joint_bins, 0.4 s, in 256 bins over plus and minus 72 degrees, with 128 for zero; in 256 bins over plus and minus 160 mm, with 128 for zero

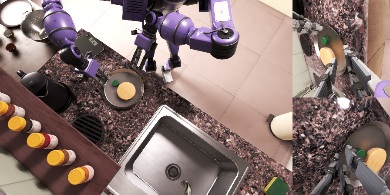R joints -47 85 65 117 115 -64 36, 385 -421 944, 18 36 -91, 46 79 40, 9. L joints 135 20 -87 135 -130 83 23, 337 -232 985, 48 -46 -74, -59 45 -67, 23. Torso joints 388. Camera 804 -252 1888, -29 5 -96, 16 99 0

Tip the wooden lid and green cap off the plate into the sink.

129 133 130 122 134 119 129 0 128 128 128 128 128 128 128 46 128
